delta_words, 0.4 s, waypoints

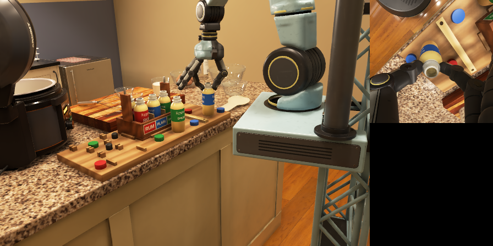R 77 315 1284, -5 100 -1, -99 -5 -10, 25, tips 0 -26 175, 30 111 168, 0 23 177, -30 113 166. Camera 470, -2 34 94, 100 5 0

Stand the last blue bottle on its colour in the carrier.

R up 88 tipaway 0 close 14t500518494i500496503m500472489r500492505
